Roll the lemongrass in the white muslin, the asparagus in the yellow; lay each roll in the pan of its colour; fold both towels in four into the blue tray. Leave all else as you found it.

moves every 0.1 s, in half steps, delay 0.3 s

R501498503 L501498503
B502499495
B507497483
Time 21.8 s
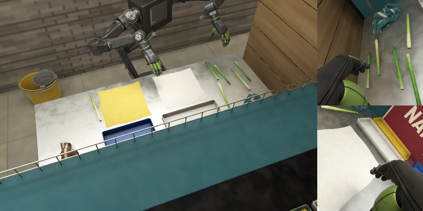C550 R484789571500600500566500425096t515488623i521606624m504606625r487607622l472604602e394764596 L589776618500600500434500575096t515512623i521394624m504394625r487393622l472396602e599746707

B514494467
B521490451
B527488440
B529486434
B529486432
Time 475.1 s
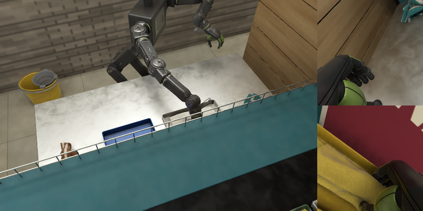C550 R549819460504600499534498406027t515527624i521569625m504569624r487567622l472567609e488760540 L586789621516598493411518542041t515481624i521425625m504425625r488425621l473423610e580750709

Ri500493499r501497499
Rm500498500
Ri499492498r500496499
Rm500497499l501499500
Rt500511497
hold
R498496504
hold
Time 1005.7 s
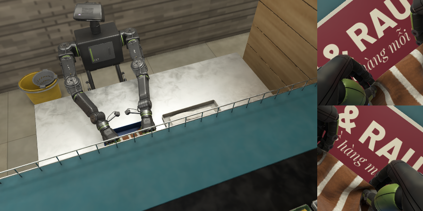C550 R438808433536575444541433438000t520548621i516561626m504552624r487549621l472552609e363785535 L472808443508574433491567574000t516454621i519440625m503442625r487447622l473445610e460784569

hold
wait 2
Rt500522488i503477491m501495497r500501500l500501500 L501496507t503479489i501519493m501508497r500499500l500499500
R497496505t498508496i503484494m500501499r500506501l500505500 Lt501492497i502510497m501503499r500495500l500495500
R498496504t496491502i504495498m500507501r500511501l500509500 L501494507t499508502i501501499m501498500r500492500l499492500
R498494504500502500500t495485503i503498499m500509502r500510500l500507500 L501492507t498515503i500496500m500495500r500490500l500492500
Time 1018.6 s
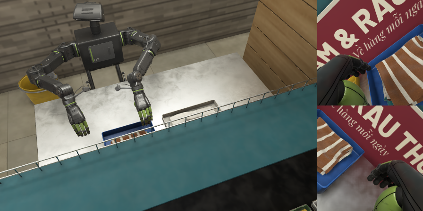C550 R390791460510598483548480415065t515507624i521586625m504587625r487587622l472589609e315764537 L465791477507596473473528592092t515506625i521400626m504399625r488399622l472400605e482750585

R503492524500498500500 L496476538505506503500t500496500i500501500m500501500
R503488538501496503500t500498500i500502500m500502500r501502500l500502499 L498482539506506501500t500486501i500507501m500504501r500503500l500502501
R504488545 L499492540506506501500t500499500i500501500m500502500
R504492545502496501500t500498500i500501500m500502500r500501500l500503499 L504498540506506501500t500491500i500505500m500505500r500503500l500502501
R505494539502496501500i500501500r500501500 L507506542504506502500t500506499i500499499m500503500l500502501
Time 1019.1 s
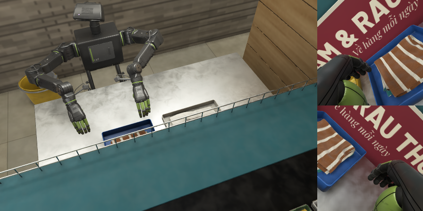C550 R390790465510598483550481416068t515506624i521588625m504588625r487589622l473589609e313763538 L463785487505598478477522595078t515496626i521405626m504403625r488404622l472403606e487745591

R504496531i500501500r500501500l499504499 L508510540502506501500t500500499i499500500r500503500l500502501
R505498525502498501500i500501500m500501500r500501500 L509512539502506501500t500489499i500506500m500505500
R504498522t500499500i500501500r500501500 L508510536504506502500t500501500i500500499m500501500l500502501
R503498520502498501500 L508508529t500492500i500506500m500505500
R502498514 L505504521502504501500t500509499i500498499m500499500l500501500
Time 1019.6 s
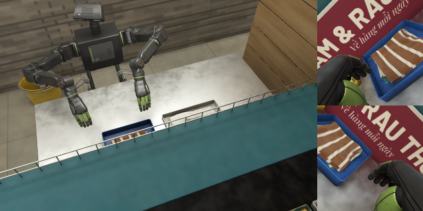C550 R391789473509598484552482417071t515504624i521590625m504590625r488590622l472592608e310763539 L464787496504598481482519596072t515494625i521408626m504408626r488408621l472406607e493745597

R500498509 L502502513
hold
Li500499500
L499498502
hold
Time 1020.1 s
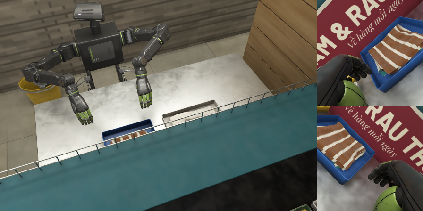C550 R392789477509599485553483417072t515503624i521590625m504590625r488591622l472592608e309762540 L466789502502598483485518597071t515496624i521410625m504409626r488408621l473410609e498746602

hold
R498492508498500499500t500499500i500501500m500501500r500502500l500502499 L503494511t500501500i500499500m500499500r500499500l499495498
R495488518t500497500i500503500m500503500r500503500l500503499 L505490521498500499500t500503500i500497500m500497500r500497500l499494498
R493484526498502499500i500503500r500503500 L507484531
R491480531496502498500t500495500i500504500m500505500r500504500l500505498 L507480538496500498500t500504500i500496500m500496500r500496500l500494497
R489478535i500503500e479488514 L509478543i500497500e517488536
R487478538498502499500t500495500i500505500m500505500r500504500l500504498 L510478546496500498500t500504500i500495500m500496500r500496500l500496498e517488541
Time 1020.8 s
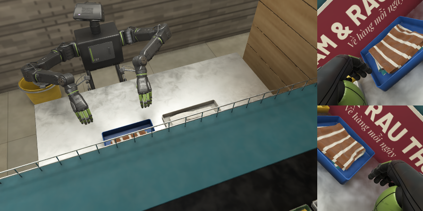C550 R391788478509598485553482417075t515502624i521592625m504592625r488593622l473592608e307762540 L466788503502598482485518597076t515498624i521408625m504408626r488407622l473409609e499745604

R487476538496504498500i500503500 L509476548t500503500i500497500l499495498
R487478538t500496500i500504500m500504500r500505500l499504498 L509478548497500501500t500504500i500496500m500495500r500496500l499494497
R487476538497502496500 L510476546497500501500t500503500m500497500l499495498
R487478538t501496500i500504500m500504500r500504500l499505498 L510478546496500498500t500504500i500496500m500496500r500496500l500495498
R486476540498502499500 L509476548496500498500
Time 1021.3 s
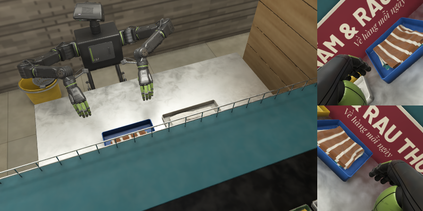C550 R388783487510598482550479416088t515495624i521598625m504598625r488598622l473597606e302760544 L469783514504598479485521597087t515504624i521402625m504402626r488401622l473404607e504743614

R486478540498504499500t500497499i500503499m500504500r500504500l500503498 L510476546t500503499i500497499m500496499r500496500l500496498
R488478536496504498500l500502499 L511478544497500501500
R491480531t500498499i500502499m501503500r500503500l500502499 L509482539t500503499i500498499m500497500r500497500l500498499
R493484526498500499500 L507486531498500499500i500496499
R493488519t500499500m500501500 L504488522
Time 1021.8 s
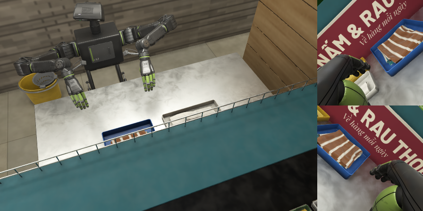C550 R385777497512597479548476416096t515490624i521603625m503604625r487604622l472602603e296759548 L471777526504597476485524596096t515509624i521397625m504397625r488396622l472397603e509743625

L502492513
R498496504500502500500
L499498502
hold
hold
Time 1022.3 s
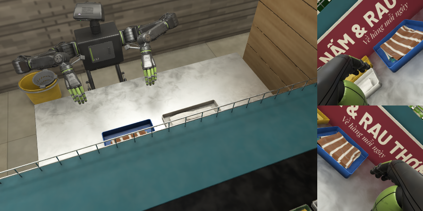C550 R383774503513597477547474416096t515488623i521605624m504606625r487607622l472604602e294758550 L473774533504597475485526595096t515512623i521396625m504394625r488393622l472396602e511745632

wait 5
L497498501
hold
hold
hold
hold
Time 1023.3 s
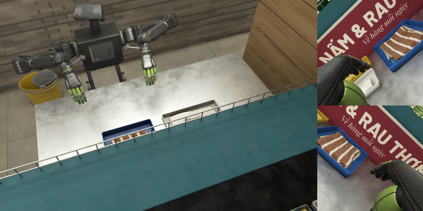C550 R383774503513597477546474415096t515488623i521605624m504606625r487607622l472604602e294758550 L473774533504597475485525596096t515512623i521395625m504394625r488393622l472396602e511745631

hold
hold
hold
hold
hold
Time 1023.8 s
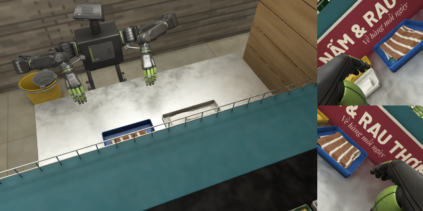C550 R383774503513597477546474415096t515488623i521605624m504606625r487607622l472604602e294758550 L473774533504597475485525596096t515512623i521395625m504394625r488393622l472396602e511745631

hold
hold
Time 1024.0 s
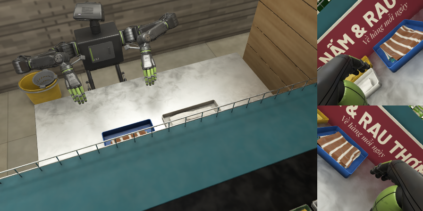C550 R383774503513597477546474415096t515488623i521605624m504606625r487607622l472604602e294758550 L473774533504597475485525596096t515512623i521395625m504394625r488393622l472396602e511745631

hold
hold
hold
hold
hold
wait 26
done
